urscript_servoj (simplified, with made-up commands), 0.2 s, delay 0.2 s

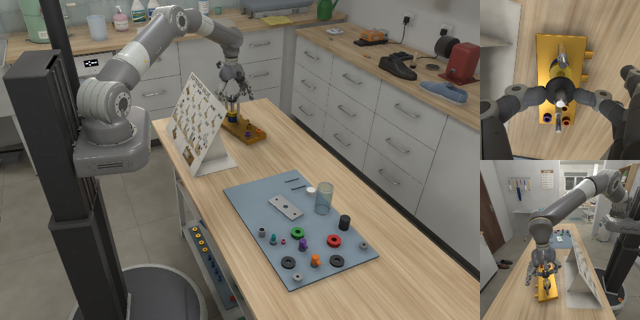R joints -58 65 -13 54 -6 72 -1, 508 578 142, 0 1 -100, 89 46 0, 35, tips 0 -30 157, 30 93 177, 0 28 161, -30 92 177. Torso joints 880. Base. Camera 268 -1061 936, 14 81 -57, 99 -17 0
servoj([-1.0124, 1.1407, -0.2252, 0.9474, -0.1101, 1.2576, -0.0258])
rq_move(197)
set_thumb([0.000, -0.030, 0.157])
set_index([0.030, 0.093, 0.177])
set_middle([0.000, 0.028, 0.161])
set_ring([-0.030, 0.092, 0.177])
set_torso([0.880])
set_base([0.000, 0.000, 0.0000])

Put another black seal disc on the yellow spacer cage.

servoj([-1.0027, 1.2237, -0.2096, 0.9209, -0.0858, 1.1824, 0.0000])
rq_move(226)
set_thumb([0.000, -0.021, 0.153])
set_index([0.030, 0.094, 0.176])
set_middle([0.000, 0.015, 0.156])
set_ring([-0.030, 0.094, 0.176])
set_base([0.000, 0.000, -0.0004])
